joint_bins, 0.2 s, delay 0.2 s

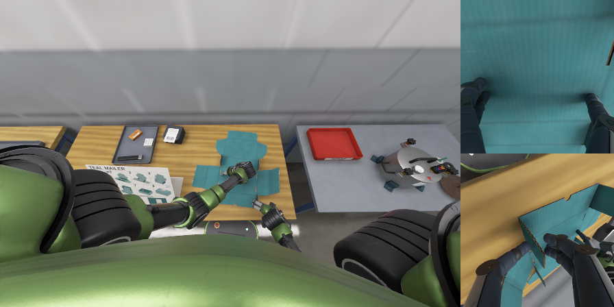R joints -31 -38 108 -24 -60 -32, 271 -128 62, 46 45 -77, 0 86 51, 20, tips 0 -19 146, 12 18 147, -12 18 147. L joints -40 9 62 -35 -92 -52, 421 22 11, 7 -2 -100, 15 99 -1, 126, tips 0 83 140, 12 -83 140, -12 -81 142. Torso joints 797. Base. Camera 92 7 983, 46 6 -89, 12 -99 0

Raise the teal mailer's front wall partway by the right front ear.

128 128 128 128 128 128 17 128 128 128 128 127 128 128 127 128 128 128 128 128 128 128 255 128 125 129 128 131 129 128 132 129 128 128 128 128
